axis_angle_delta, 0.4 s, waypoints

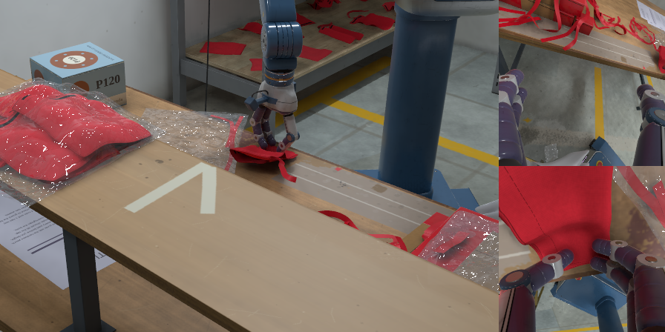R 487 -478 777, -1 -2 -100, -78 -63 2, 19, tips 0 -18 143, 12 19 144, -12 17 145. L 641 37 912, 43 -70 -57, -66 -68 33, 126, tips 0 75 145, 12 -74 147, -12 -74 147. Camera 2009 -675 1598, -87 8 -49, 9 100 2

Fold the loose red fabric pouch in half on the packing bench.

right position: 0.4 0.3 -0.4; rotation: 0.42 0.27 0.86 0.7; gripper: 2.3; thumb: 0.0 -0.3 0.1; index: 0.0 0.0 0.2; middle: 0.0 0.2 0.1
left position: 0.1 -0.1 0.0
